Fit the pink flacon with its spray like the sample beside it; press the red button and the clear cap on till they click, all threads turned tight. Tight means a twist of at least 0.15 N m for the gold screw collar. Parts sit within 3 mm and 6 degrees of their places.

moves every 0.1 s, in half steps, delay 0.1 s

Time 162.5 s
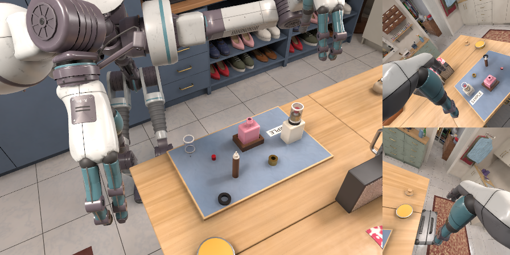C545 R458602325501600500511500401119t521486652i530630654m506630655e350584387 L569600424500600499489501599119t521514652i530370654m506370654e584626529

hold
Ri499500500m500498500
Ri497500500m500476498
Ri494500500m501446482
Ri493500499m502432454
Rm502450448
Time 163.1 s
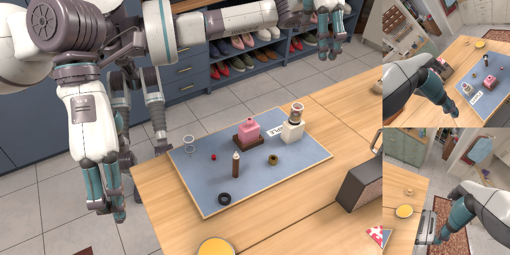C545 R458602325501600500511500401103t521486652i526629653m506591646e350584387 L569600424500600499489501599119t521514652i530370654m506370654e584626529

Rm502477461
hold
Rm501498492
Ri499499500m500500494
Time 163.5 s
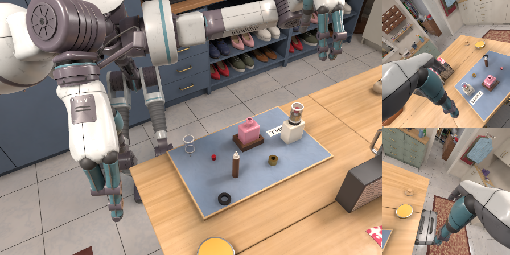C545 R458602325501600500511500401083t521486652i522625654m508555598e350584387 L569600424500600499489501599119t521514652i530370654m506370654e584626529

R508504506500498500500t500503501i499496500
R521512515500494500500t500507501i499493500m500500498 L503500502
R537528524500486500500t500510501i500493499 L508498503
R551544532500478500500t500511501i500493499 L512498504
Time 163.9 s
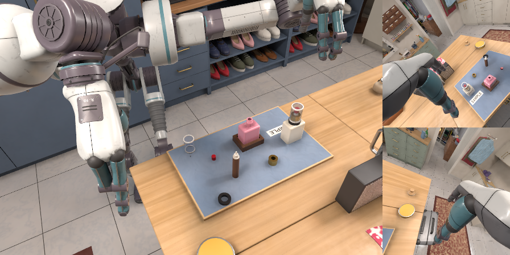C545 R460603327501600500514500401075t522491653i521618656m508555593e350584387 L570600425500600499489501599119t521514652i530370654m506370654e584626529

R557558537498474499500t500510500i500493499 L515498503
R558564540498470499500t500511500i500492500 L518496506
R556564539498468499500t500511500i500490497 L521494508
R556562539498466499500t500510499i501489491 L524494511
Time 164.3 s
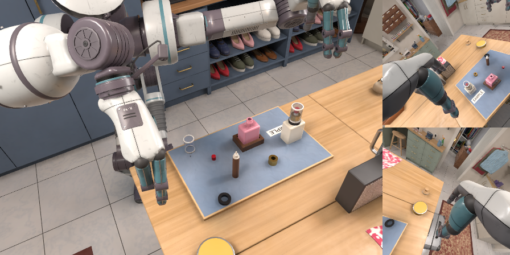C545 R472616335501600499534499406056t522504653i521608655m509554593e353590385 L573599426500600499489501599119t521514652i530370654m506370654e584626529

R554562538500466500500t500510494i502489486 L528496513
R551560535501466498500t502511487i503491484 L531494513
R548558533500466497500t502511482i501497492 L532494511
R545560533500466497500t501505488i501497494 L532494511
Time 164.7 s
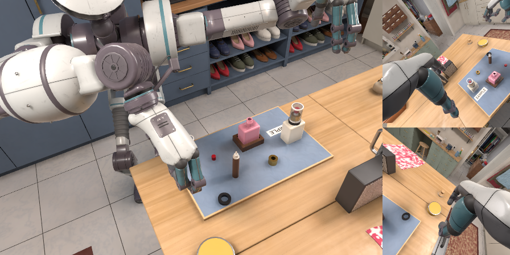C545 R484628343501600498556498417035t523519645i524593638m509554593e355599382 L579598428500600499489501599119t521514652i530370654m506370654e584627530

R545562533500466497500t500504492 L531492513
R548562533501466498500t500502500i501497499m500500499 L532492514
R546566532500466500500t501508498i501493497m500500496 L533492512
R546568529498466499500t501501498i500501500m499500500 L533494512
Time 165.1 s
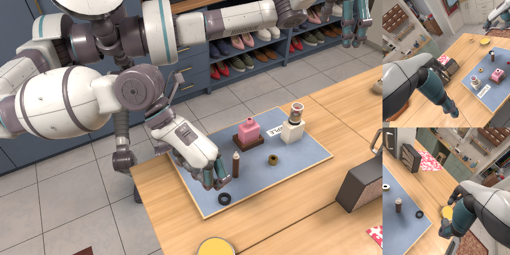C545 R494641350502600498575497434028t524524635i525591635m509554593e359609380 L586596431500600499489501599119t521514652i530370654m506370654e584627531

R543574529500468497500m500500501 L531494513
R541580528500468497500t500497499i499504501 L529494511
R537582524500470497500 L526494509
R529582519501474498500 L521496508
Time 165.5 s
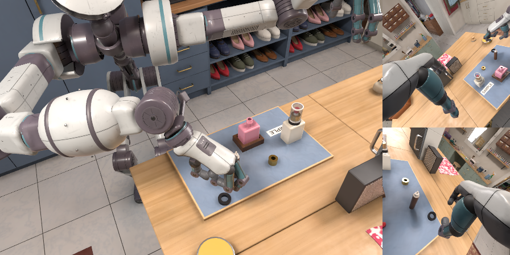C545 R503657356503600498588496453027t524525633i525591635m509554593e363620378 L592595434500600499489501599119t521514652i530370654m506370654e584627531

R518568513501482498500 L517496507
R508550509501488498500 L515496506
R502526504 L511496506
R500512500500498500500 L508498503
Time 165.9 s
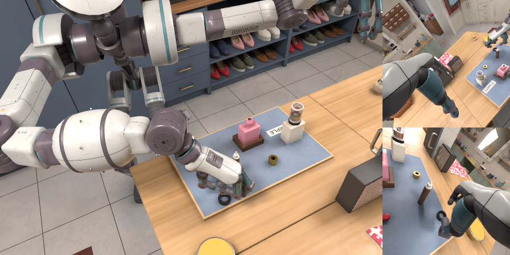C545 R506671358504600499593496465028t524525633i525591635m509554593e365630378 L596594435500600499489501599119t521514652i530370654m506370654e584627530

hold
hold
hold
R500524497
R499544494501498498500
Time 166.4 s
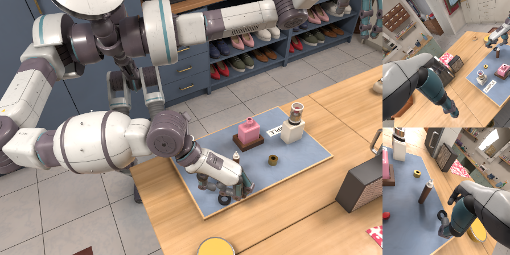C545 R506671358504600498594496465028t524525633i525591635m509554593e365632378 L597594435500600499488501599119t521514652i530370654m506370654e584627530

R500546497
R500528497
R500514500
R500506500
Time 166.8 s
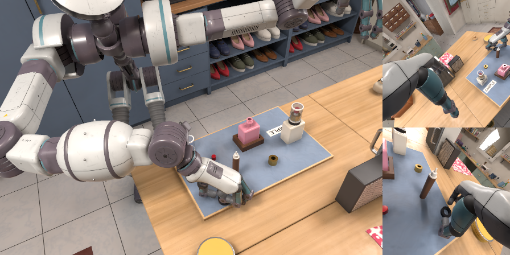C545 R506679357505600499594495466028t524525633i525591635m509554593e365636378 L597594435500600500488501599119t521514652i530370654m506370654e584627530

hold
hold
Rt500502500i500498500
Rt500505500i501495500
hold
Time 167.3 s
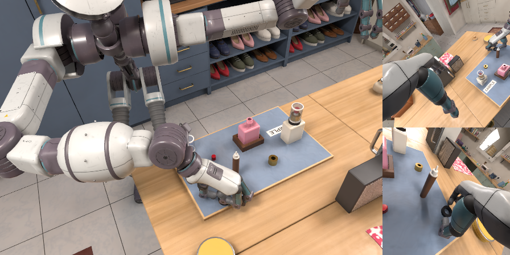C545 R506680357505600499594495466027t524525633i525591635m509554593e365636378 L597594435500600499488501599119t521514652i530370654m506370654e584627530

Rt500504500i501495500
Rt500503500i500495500
Ri500495500
Rt500502500i500495500
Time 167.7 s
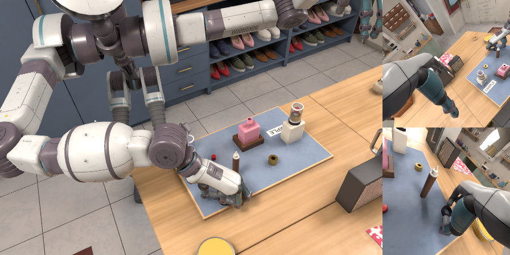C545 R506680357505600499594495466019t524530633i525584635m509554593e365636378 L597594435500600499488501599119t521514652i530370654m506370654e584627530

Rt500499499i500499499
Rt500501499i500498499m500500497
Rt500502499m500499496
R500496500t500505499i500496499
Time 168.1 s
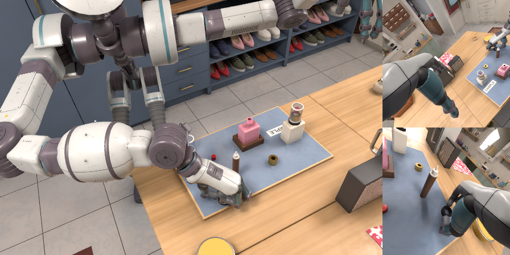C545 R506680357505600499594495466018t524530633i526583635m509554591e365636378 L597594435500600499488501599119t521514652i530370654m506370654e584627530

R500476500m500500496
R500450503m500500496
R504422511500496500500t500503499i500496499m500500496
R510404520500492500500t500502500i500497500m500500496
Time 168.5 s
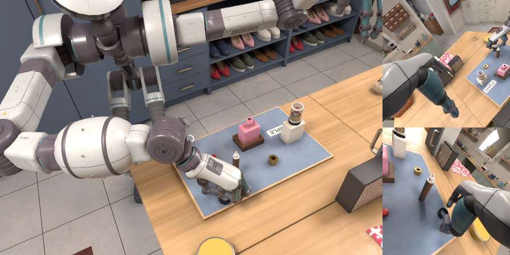C545 R506673358505600499594495466012t524534632i526579634m509554586e365634378 L597594435500600499488501599119t521514652i530370654m506370654e584627530

R517402535500488500500t500499501i500500501m500500507
R513442529t500502501i500498501
R507480515t500504501i500497501
R500502500i501496501m500501503
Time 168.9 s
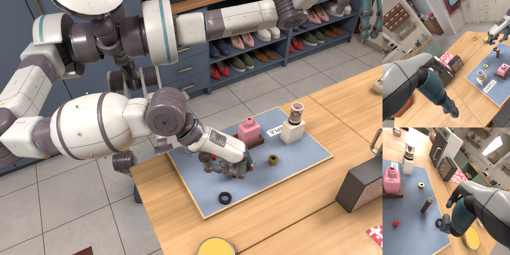C545 R509657364505600499596495472010t524535633i526577635m509554591e368625378 L597594435500600499488501599119t521514652i530370654m506370654e584627530

Rt500504500i501495500
Rt500504500i501495500
Ri500495500
Rt500503500i500495500
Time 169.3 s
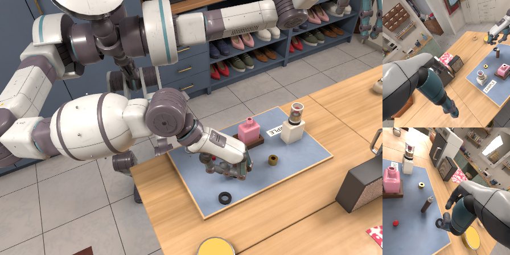C545 R509657363505600500596495472002t524541633i527572635m509554593e368625378 L597594435500600499488501599119t521514652i530370654m506370654e584627530

Rt499504500i500495500
Rt500504500i501495500
Rt500501500i500505500
R498512496t500496500i499509500
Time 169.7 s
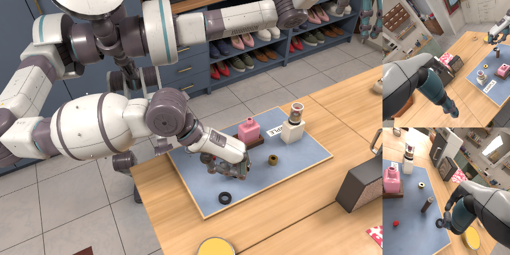C545 R509657363505600500596495472000t524545633i528566636m509554593e368625378 L597594435500600499488501599119t521514652i530370654m506370654e584627530

R494530488500498500500t500492500i498513500
R491554481500496500500t500490500i498512500
R489572477500496500500t500489500i498512500
R491568481500496500500t500489500i499511500
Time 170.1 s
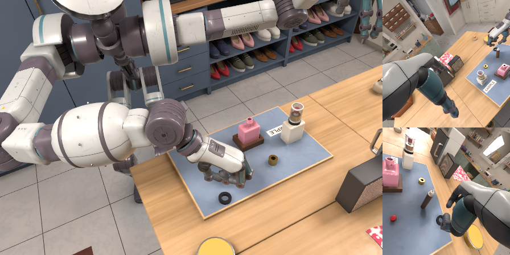C545 R508665361505600500596495473011t524536633i526580635m509554593e367628378 L597594435500600499488501599119t521514652i530370654m506370654e584627530

R495550486t500490501i499509499
R498528493t500494500i499506500
R498512499
Ri500501500
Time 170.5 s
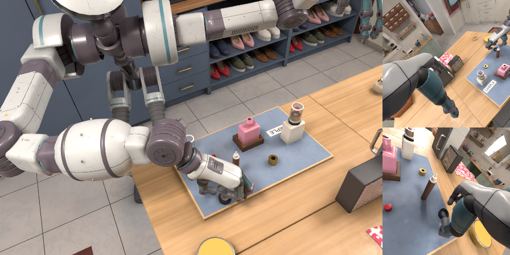C545 R506675358505600500597495475027t524526634i525591635m509554593e366635378 L597594435500600499488501599119t521514652i530370654m506370654e584627530

Rt500499500
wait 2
R500512500499498502500
R500524500
R500526500
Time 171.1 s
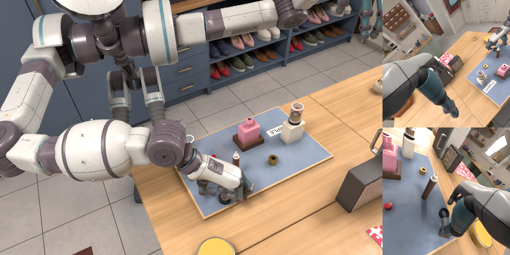C545 R506676358504600499597496475028t524525634i525591635m509554593e366635378 L597594435500600499488501599119t521514652i530370654m506370654e584627530

R501516498
R500508500
R500504500
R500502500
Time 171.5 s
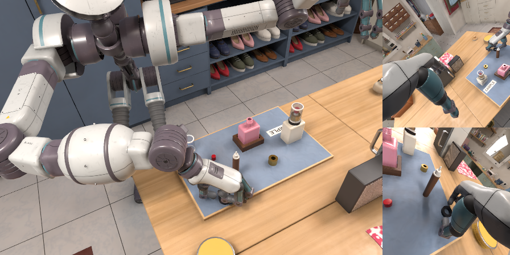C545 R506680358504600499597496475028t524525634i525591635m509554593e366638378 L597594435500600499488501599119t521514652i530370654m506370654e584627530

hold
hold
R500502500
R500504500
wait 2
Rt500504500i500497500
Rt500505500i500495500
hold
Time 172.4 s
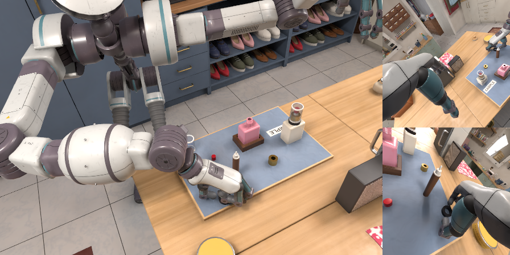C545 R506680358504600499597496475026t524526633i525590635m509554593e366638378 L597594435500600499488501599119t521514652i530370654m506370654e584627530

Rt500504500i500495500
Ri500495500
Rt500503500i500495500
Rt500503500i500495500
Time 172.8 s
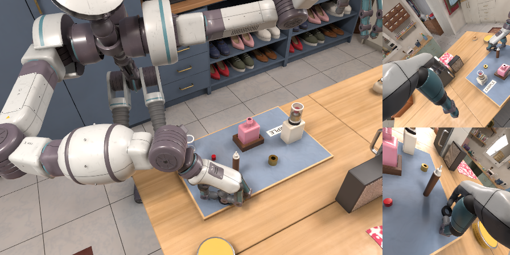C545 R506680358504600499597496475019t524529633i525584635m509554593e366638378 L597594435500600499488501599119t521514652i530370654m506370654e584627530

Rt500504500i500495500
Rt501500500i500499500m500500499
Rt501502499i501498499m500500496
Rt501503499i501498498
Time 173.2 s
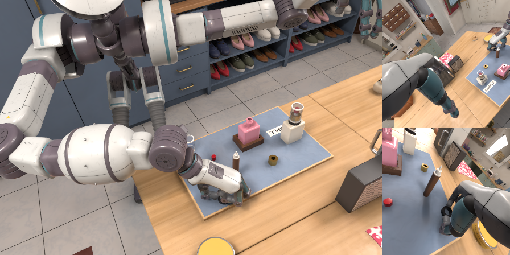C545 R506680358504600499597496475017t524530633i526581636m509554593e366638378 L597594435500600499488501599119t521514652i530370654m506370654e584627530

Rt501505499i501495498m500500496
Rt500504499m500500496
Rm500500496
Rm500500496
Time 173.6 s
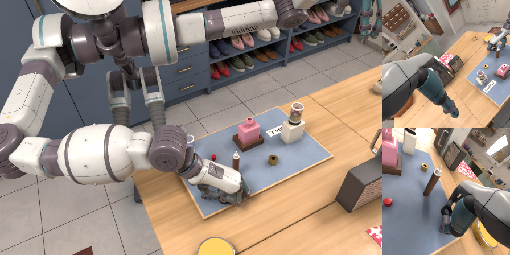C545 R506680358504600499597496475016t524532633i526582635m509555587e366638378 L597594435500600499488501599119t521514652i530370654m506370654e584627530

R503498500m500500496
R503490500
R502472501m500500496
R500450500
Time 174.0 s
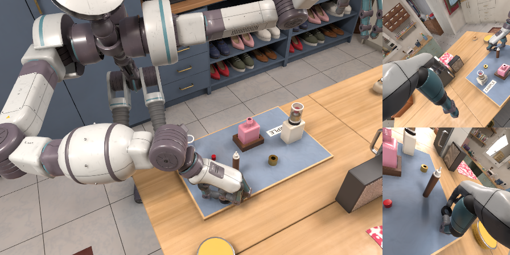C545 R507678358504600499597496475015t524532634i526582635m509555582e366637378 L597594435500600500488501599119t521514652i530370654m506370654e584627530

R502428507500496500500
R507410518500494500500m500501498
R517406535500494500500
R524412552500492500500
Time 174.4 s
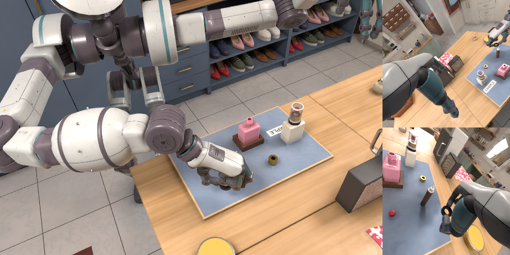C545 R508662361505600499597495478016t524532634i526582635m509555580e367630378 L597594435500600499488501599119t521514652i530370654m506370654e584627530

R531426570502490501500
R537440582502490501500
R541456590500492500500
R543470594500492500500
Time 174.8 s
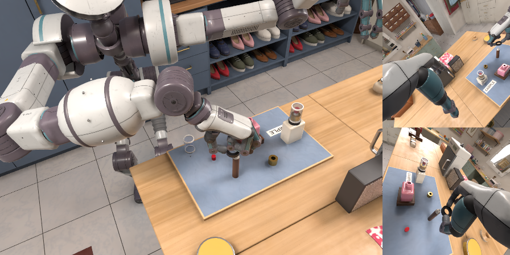C545 R514648376504600500599496485016t524532634i526582635m509556579e374621379 L597594435500600500488501599119t521514652i530370654m506370654e584627530

R544478595500490500500
R545486598500490500500e549476511
R544494595500492500500e544454515
R543506594500492500500e536426519
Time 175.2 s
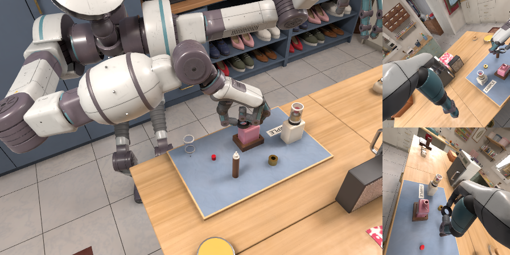C545 R524644396504600499600496491016t524532634i526582635m509556579e384616381 L597594435500600500488500599119t521514652i530370654m506370654e584627530

R533518574501494498500e525420521
R520530547501496498500e511442516
R509524519e503464510
R500516503
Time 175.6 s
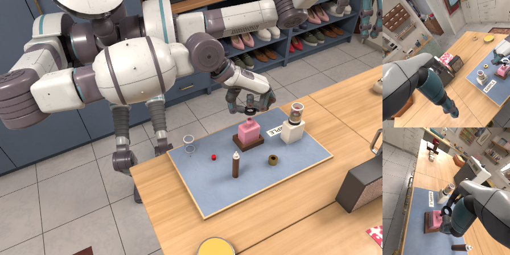C545 R530648410504600499600496495016t524532634i526582635m509556579e389601385 L597594436500600499488501599119t521514652i530370654m506370654e584627531

hold
hold
hold
R502500501
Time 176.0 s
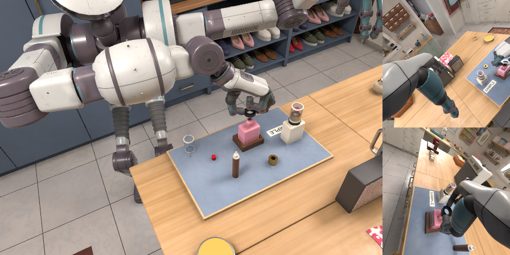C545 R530649410505600500600495495016t524532634i526582635m509556579e389600385 L597594435500600499488501599119t521514652i530370654m506370654e584627530

hold
hold
hold
R500510500500500503500
R501520498501500506500
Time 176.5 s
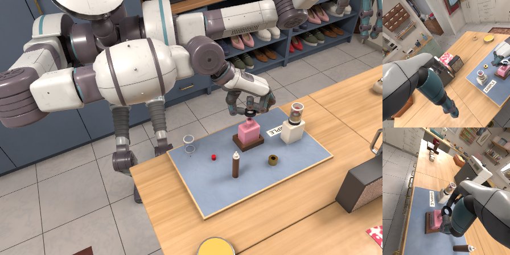C545 R530649410504600500600496495016t524532634i526582635m509556579e389600385 L597594435500600499488501599119t521514652i530370654m506370654e584627530

R501526498
R501522498
R500516500
R500510500
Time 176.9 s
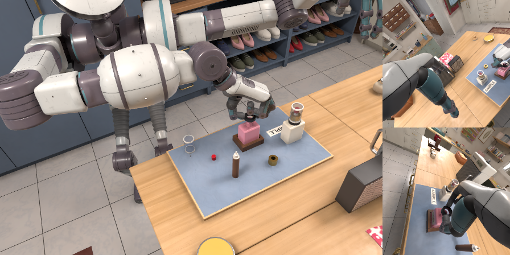C545 R530654410502600500600498495016t524532634i526582635m509556579e391602385 L597594435500600499488501599119t521514652i530370654m506370654e584627530

R500508500
R500508500
hold
hold
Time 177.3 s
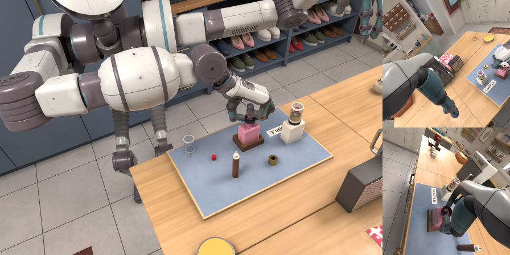C545 R530656410502600500600498495016t524532634i526582635m509556579e391603385 L597594435500600499488501599119t521514652i530370654m506370654e584627530

hold
R500512500
R500522500
R500526500
R500522500
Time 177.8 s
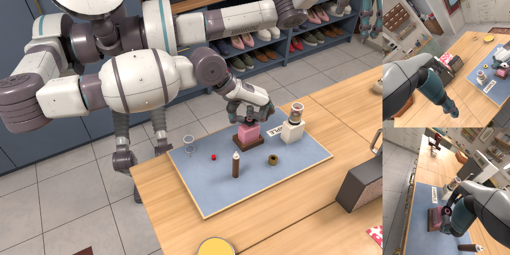C545 R530658410502600500600498495016t524532634i526582635m509556579e391604385 L597594435500600499488501599119t521514652i530370654m506370654e584627530

R499514502
R499506502
hold
hold
